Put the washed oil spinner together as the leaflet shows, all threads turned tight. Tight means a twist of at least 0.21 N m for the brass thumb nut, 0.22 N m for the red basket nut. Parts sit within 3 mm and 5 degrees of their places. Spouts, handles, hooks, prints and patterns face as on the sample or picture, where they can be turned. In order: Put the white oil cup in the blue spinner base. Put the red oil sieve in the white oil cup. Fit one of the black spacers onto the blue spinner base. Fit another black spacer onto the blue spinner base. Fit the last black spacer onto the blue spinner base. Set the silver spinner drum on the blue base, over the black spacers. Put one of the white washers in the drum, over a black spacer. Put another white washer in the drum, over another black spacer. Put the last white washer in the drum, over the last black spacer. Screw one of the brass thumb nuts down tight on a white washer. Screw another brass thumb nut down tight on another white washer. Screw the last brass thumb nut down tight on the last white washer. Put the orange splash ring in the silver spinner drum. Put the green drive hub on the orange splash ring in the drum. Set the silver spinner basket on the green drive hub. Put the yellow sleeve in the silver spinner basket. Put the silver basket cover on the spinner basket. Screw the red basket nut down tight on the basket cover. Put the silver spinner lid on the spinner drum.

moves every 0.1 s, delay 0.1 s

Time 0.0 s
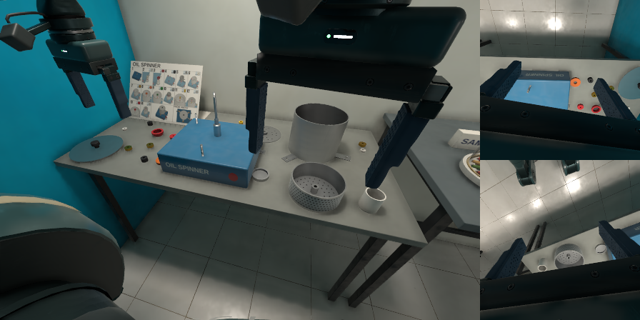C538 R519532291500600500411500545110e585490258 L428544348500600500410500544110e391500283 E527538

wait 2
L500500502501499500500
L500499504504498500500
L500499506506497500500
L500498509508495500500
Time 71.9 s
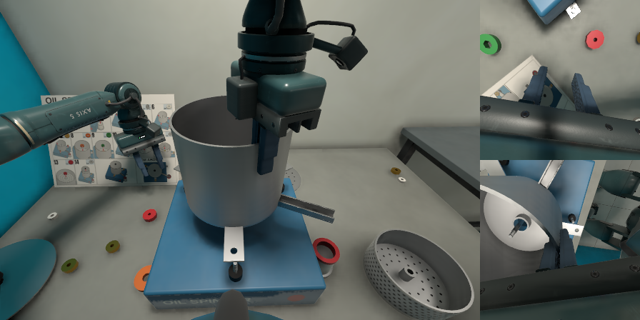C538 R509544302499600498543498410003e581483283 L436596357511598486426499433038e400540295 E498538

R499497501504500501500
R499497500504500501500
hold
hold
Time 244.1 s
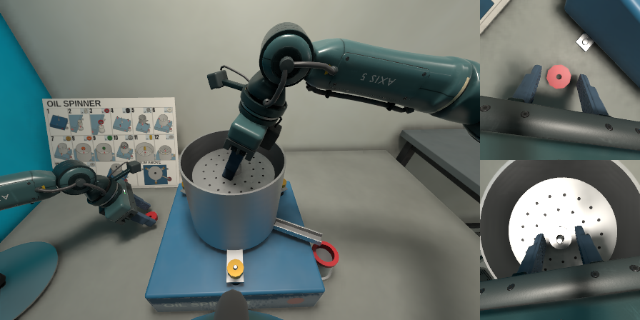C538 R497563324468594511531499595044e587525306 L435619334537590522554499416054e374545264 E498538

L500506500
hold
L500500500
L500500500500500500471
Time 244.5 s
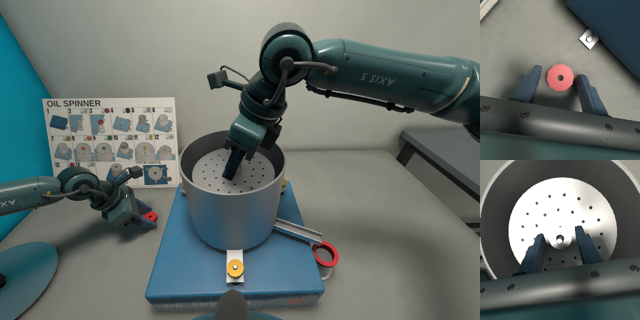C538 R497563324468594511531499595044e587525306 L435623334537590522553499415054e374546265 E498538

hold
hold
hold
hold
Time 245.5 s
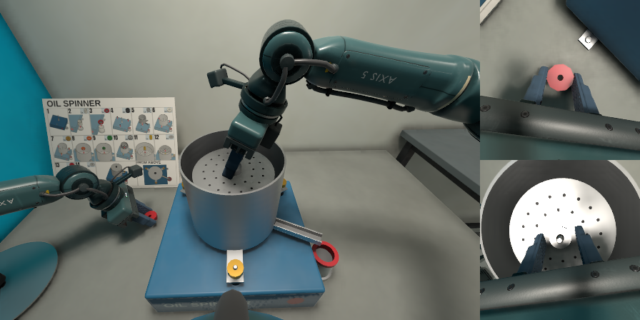C538 R497560324468594511531499595044e587523306 L436620334537590522553499415037e374545264 E498538

R503464499 L500460500
R517467491 L500450500
R532478484 L500446500
R543488479 L500444500e499483496
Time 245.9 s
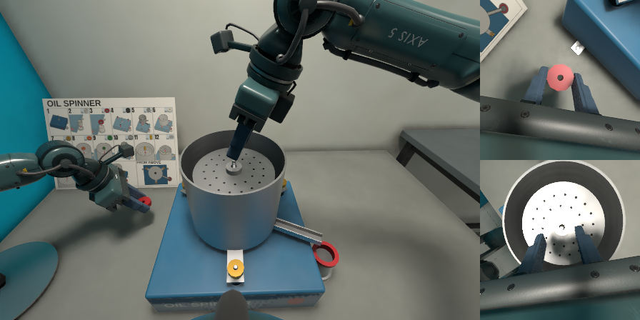C538 R501548322468594511531499595044e588519305 L436603334537590523553499415037e373542262 E498538

R547493476 L500444500e500482498
R548496476 L501445500e501484500
R549496476 L501445500e503485503
R549496476 L501444500e503484503
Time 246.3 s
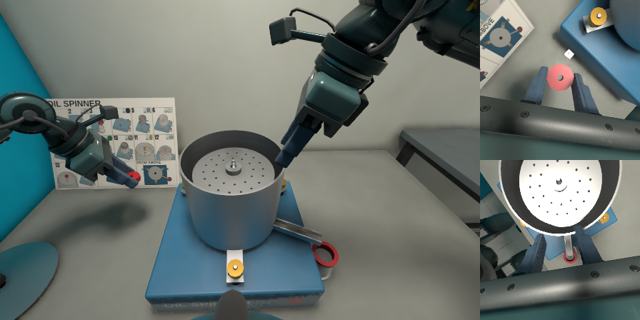C538 R521546312467594512531499595044e605521295 L435580334537590523553499415037e372535260 E498538

R549497475 L504446499
R548496476 L513450496
R548497476 L524455493
R546497477 L537467490
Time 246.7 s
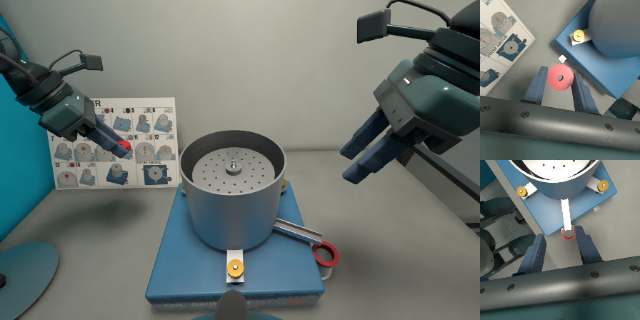C538 R544544301467594512531499595044e625527274 L440556333536590523554500416037e375526264 E498538

R541498480 L547478488
R527503487 L552487486e518480520
R513507493 L552490486
R505507497 L553491486
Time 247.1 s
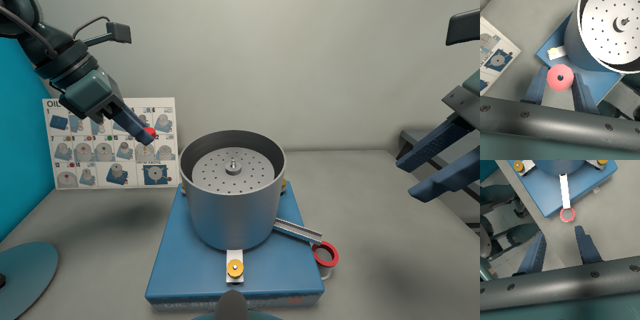C538 R556544295467594511531499595044e631532261 L461548328536591523554500416037e382518273 E498538

L553491485
L552492485
L550496486
L541509489e525487516
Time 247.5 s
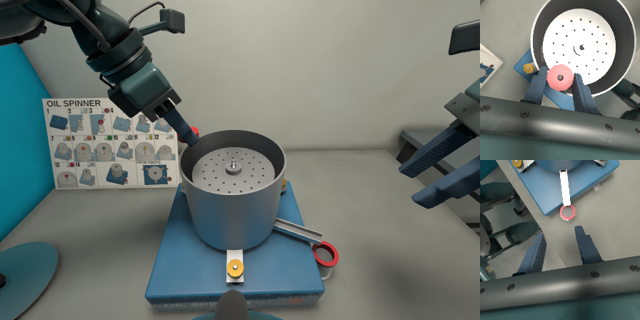C538 R556545294467594511531500595044e632532260 L483545322536591523554500416037e394511283 E498538

L530521492
L515523496
L505519498
L501510499
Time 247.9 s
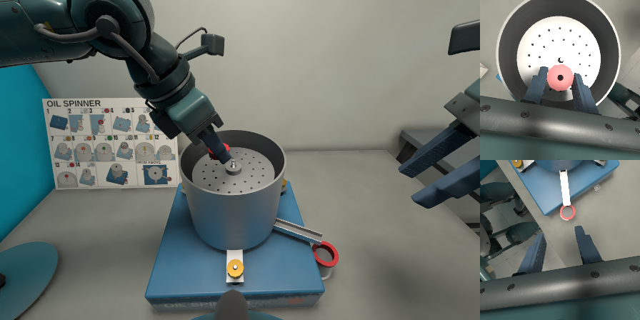C538 R556545295467594511531500595044e632532260 L491553320536590523554500416037e399510286 E498538

L500503500
hold
hold
L502501502
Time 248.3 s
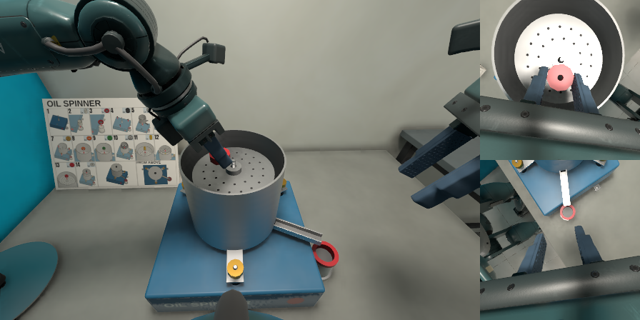C538 R556545295467594511531500595044e632532260 L491554320536590523554500416037e399511287 E498538

L506502504
L510503507
L513503508
L512502508
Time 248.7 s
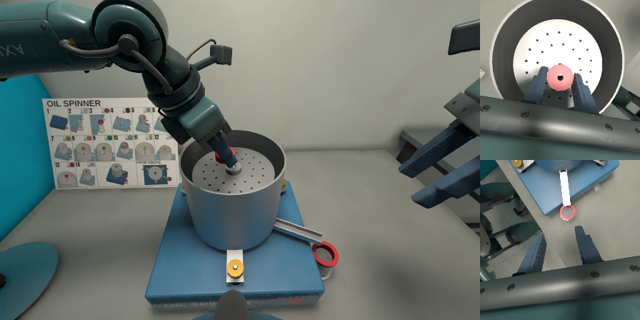C538 R556545295467594511531500595044e632532260 L494555322536590523554500416037e401511289 E498538

L508502506
L504501503
hold
hold
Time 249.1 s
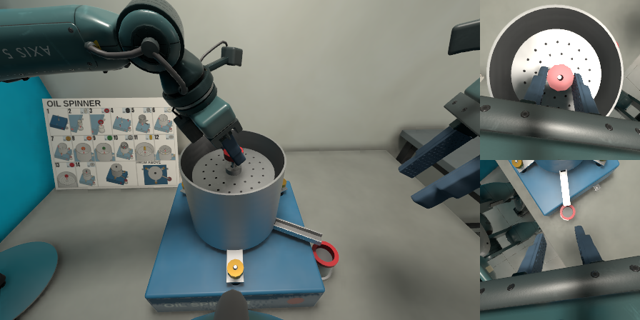C538 R556545295467594511531500595044e632532260 L497556324536590523554500416037e405511291 E498538

hold
L499501500
L499502500
L499505499
L500507499
L500508500
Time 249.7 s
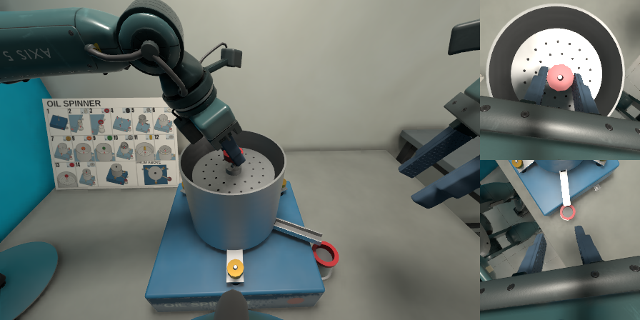C538 R556545295467594511531500595044e632532260 L497557323536590523554500416037e405512291 E498538

L500508500
L500505500
hold
L500501501
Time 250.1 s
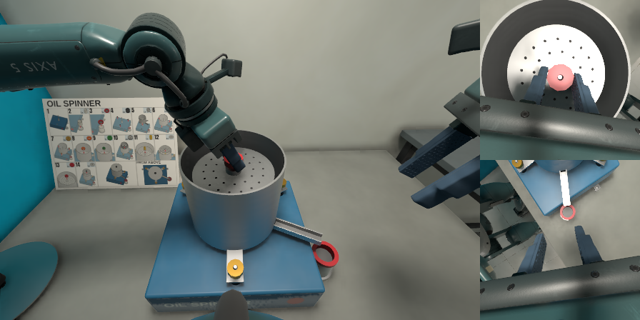C538 R556545295467594511531500595044e632532260 L497560323536590523554500416036e404512292 E498538

hold
L500501501500501500500
L500501501500508500500
L500502501500515500500
L500502501500518500500
L500502501500518500510
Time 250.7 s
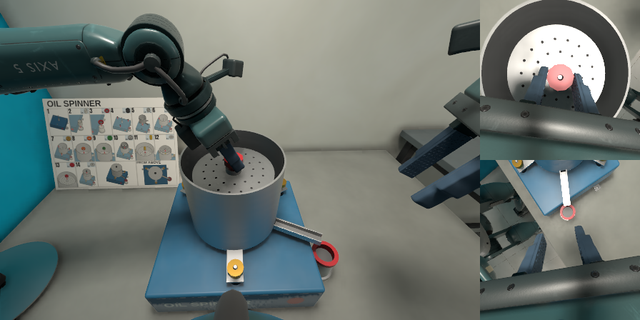C538 R556545295467594511531500595044e632532260 L497560323538590519544500410036e404515292 E498538

L500503502500512500503
L499502502
L493501500
L487501499
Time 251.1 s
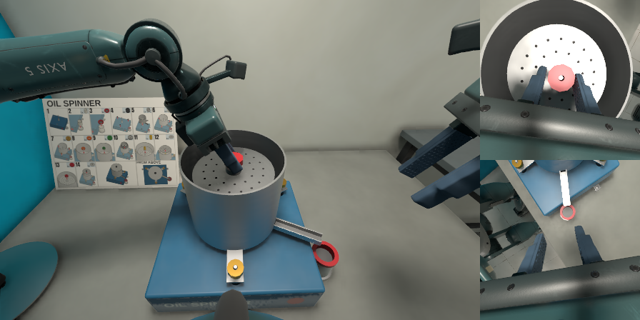C538 R556545295467594511531500595044e632532260 L497560323541590511528499404040e403518293 E498538

L490501496
L499500494
L514500498e511493505
L524500505
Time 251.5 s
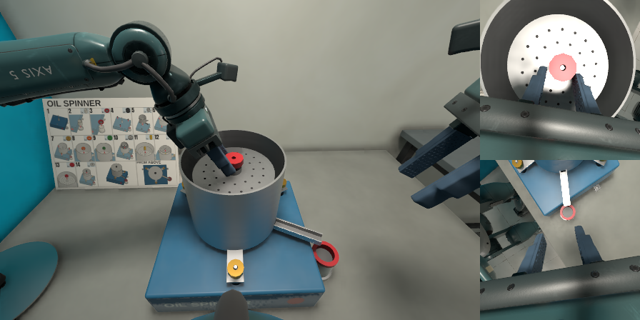C538 R556545295467594511531500595044e632532260 L494561322541590512528499404040e401518291 E498538

L519500508
R500500500 L505500508
L487500502
L476499496
